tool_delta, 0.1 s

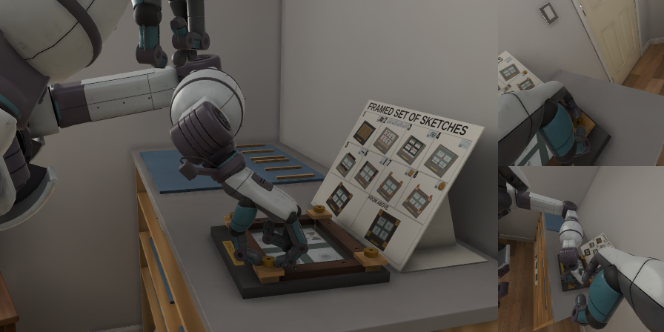R -95 44 682, 0 100 0, 38 0 93, 16, tips 24 32 133, 26 84 135, 8 55 93. L 36 384 851, 1 100 1, -99 1 16, 8, tips 25 -37 133, 26 -76 135, 9 -55 79. Base. Camera 427, 0 24 97, 100 0 0

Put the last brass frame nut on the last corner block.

R500500500500500500501t500500500m500500500 L500500501501502548492t500493497i501508497m500501501 B500500500
